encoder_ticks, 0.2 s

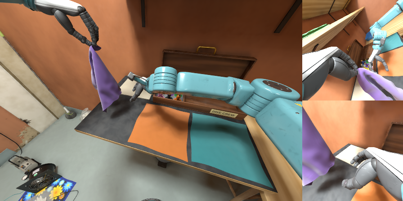R joints 95 22 -82 107 -137 67 -68, 557 59 123, 9 61 -79, 99 -14 0, 56, tips 15 11 124, 21 82 126, 4 82 125. L joints 112 37 -60 61 121 -87 -41, 579 180 338, 7 -30 -95, -21 93 -31, 0, tips 15 -43 122, 21 -55 125, 5 -53 123. Torso joints 228. Base. Head -3 43. Camera 184 -4 427, 73 -4 -68, -5 -100 0
3127,2303,1112,3268,493,2811,1275,56,15,11,124,21,82,126,4,82,125,3326,2468,1370,2744,3422,1054,1585,0,15,-43,122,21,-55,125,5,-53,123,228,0,0,2048,2015,2537

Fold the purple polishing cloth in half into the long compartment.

3144,2303,1121,3218,570,2739,1165,56,15,11,124,21,82,126,4,82,125,3326,2468,1370,2744,3422,1054,1585,0,16,-49,120,21,-48,122,5,-53,123,228,0,0,2048,2015,2535
